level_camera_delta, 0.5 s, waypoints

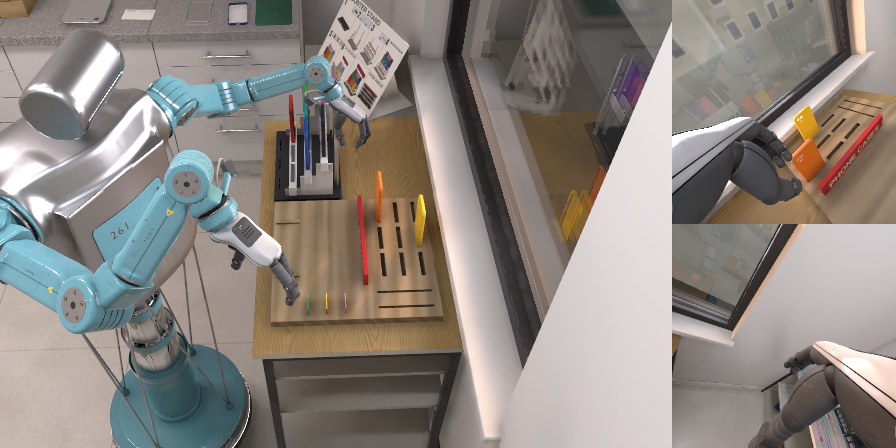R -123 859 646, 0 100 0, 84 0 -54, 96, tips 15 -12 123, 21 106 124, 4 106 125. L 36 1200 1381, -4 97 -23, -98 0 20, 27, tips 15 -26 124, 21 -68 126, 5 -68 126. Base. Camera 1466, 0 75 67, 100 0 0

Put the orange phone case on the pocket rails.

R500500500 L585585469526479493499t500500500i500500500m500500500 B500500500
